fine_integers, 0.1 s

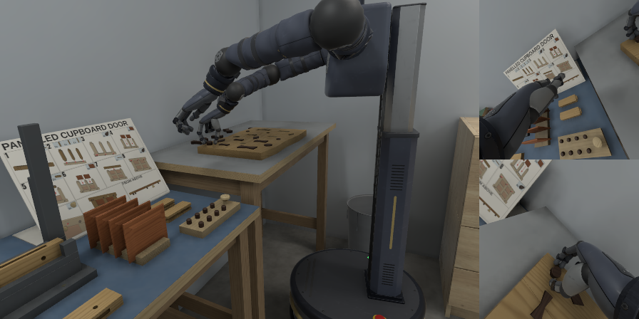R 575 81 884, 5 0 -100, 100 0 5, 30, tips 15 23 124, 24 68 126, 6 69 125, -10 41 61, -22 40 54. L 467 385 973, 0 0 -100, -100 0 0, 0, tips 64 -96 80, 23 -81 105, 5 -84 111, -13 -78 106, -32 -69 91. Base. Camera 92 1173 1133, 30 -91 -27, -95 -30 -5
57517,8087,88414,21923,22016,575,3008,1531,2344,12396,2405,6837,12562,642,6867,12530,-966,4146,6094,-2152,3977,5443,46672,38504,97255,-22177,22207,15,0,6417,-9604,7968,2325,-8065,10481,451,-8416,11084,-1340,-7800,10594,-3150,-6855,9109,0,0,0

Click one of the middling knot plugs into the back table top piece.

57524,8083,88418,21924,22014,577,2960,1488,2437,12486,2404,6867,12561,642,6967,12530,-967,4151,6343,-2052,3777,5743,46674,38503,97252,-22176,22206,16,0,6364,-9650,7920,2327,-8052,10478,448,-8421,11078,-1340,-7787,10590,-3160,-6920,9172,-13,0,-1
